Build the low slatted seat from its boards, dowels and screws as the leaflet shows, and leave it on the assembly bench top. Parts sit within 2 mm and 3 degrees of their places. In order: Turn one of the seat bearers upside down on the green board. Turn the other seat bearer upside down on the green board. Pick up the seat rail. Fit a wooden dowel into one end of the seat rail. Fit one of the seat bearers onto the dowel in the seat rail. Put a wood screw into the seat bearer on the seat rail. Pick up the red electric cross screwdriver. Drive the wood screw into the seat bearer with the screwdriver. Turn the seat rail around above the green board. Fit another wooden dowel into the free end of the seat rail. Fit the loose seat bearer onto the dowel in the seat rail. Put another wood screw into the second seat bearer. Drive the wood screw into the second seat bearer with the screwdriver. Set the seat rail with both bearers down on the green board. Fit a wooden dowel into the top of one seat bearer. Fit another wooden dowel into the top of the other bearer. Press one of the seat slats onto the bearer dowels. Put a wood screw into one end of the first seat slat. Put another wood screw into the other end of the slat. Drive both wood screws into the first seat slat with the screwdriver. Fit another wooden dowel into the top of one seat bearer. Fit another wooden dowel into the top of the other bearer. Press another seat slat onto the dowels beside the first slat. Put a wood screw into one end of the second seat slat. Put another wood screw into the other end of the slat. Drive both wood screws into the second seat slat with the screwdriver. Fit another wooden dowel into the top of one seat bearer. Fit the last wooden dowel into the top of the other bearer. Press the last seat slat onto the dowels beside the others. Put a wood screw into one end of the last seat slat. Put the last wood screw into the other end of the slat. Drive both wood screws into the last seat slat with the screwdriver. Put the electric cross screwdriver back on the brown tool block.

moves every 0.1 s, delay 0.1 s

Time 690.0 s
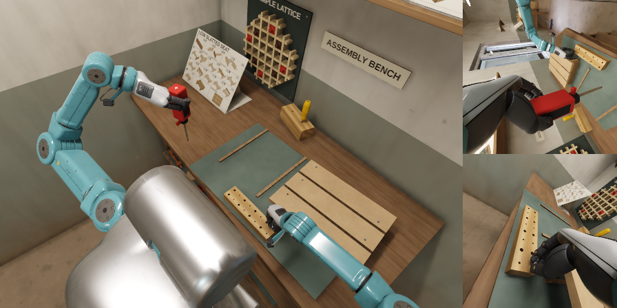C550 R535720351500600500473500596000t515536624i524552625m507550624e587667271 L459625406549561562422500562036t515479624i524428626m506429625e374645375

R500489500
R500487500
R500486500
R500486500
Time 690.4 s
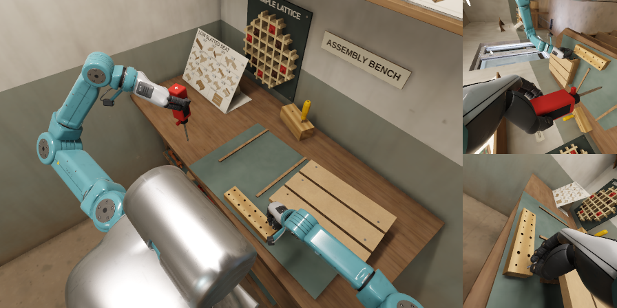C550 R535715351500600500473500596000t515536624i524552625m507550624e588664271 L459625406549561562422500562036t515479624i524428626m506429625e374645375

R500489500
R500492500
R500496500
hold
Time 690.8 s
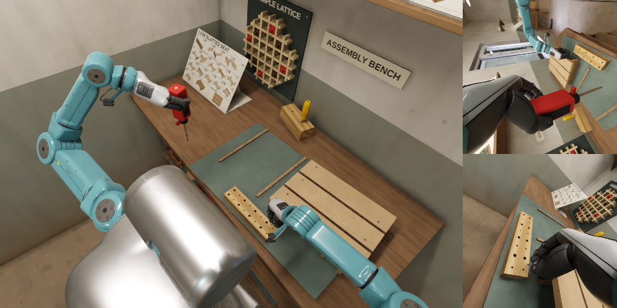C550 R535711351500600500473500596000t515536624i524552625m507550624e588662271 L459625406549561562422500562036t515479624i524428626m506429625e374645375

hold
hold
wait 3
R500485500
R501470501e503480502
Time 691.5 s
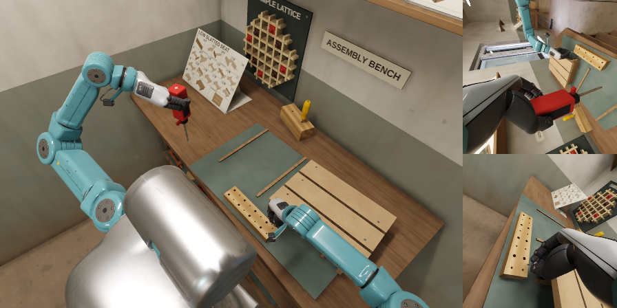C550 R535710351500600500473500596000t515536624i524552625m507550624e588662271 L459625406549561562422500562036t515479624i524428626m506429625e374645375

R506461509500497500500
R511462520500495500500t501503499m500499500
R518470533500493500500
R523482542500492500500
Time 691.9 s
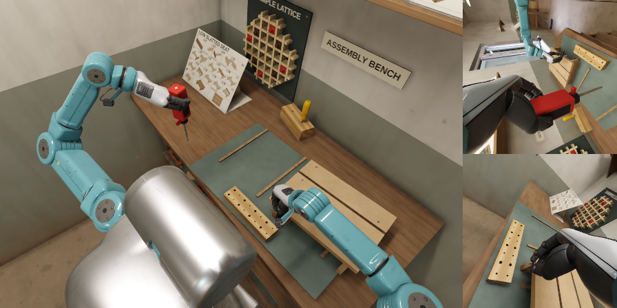C550 R538695357500600500468500595000t515537624i524552625m507550625e588653274 L459625406549561562422500562036t515479624i524428626m506429625e374645375

R524493543500492500500
R522500538501493500500
R517510529501494500500
R512516520501495499500
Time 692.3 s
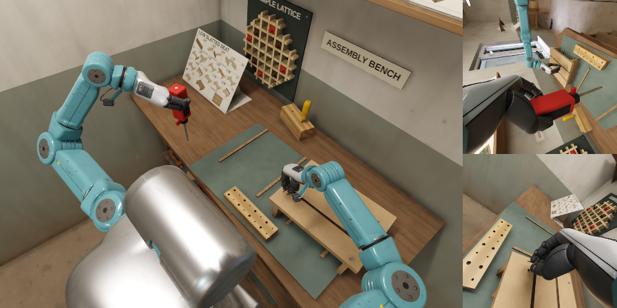C550 R548692374499600500458500591000t515537624i524552625m507550625e583652284 L459625406549561562422500562036t515479624i524428626m506429625e374645375

R506518510
R502515503
R500510500
hold
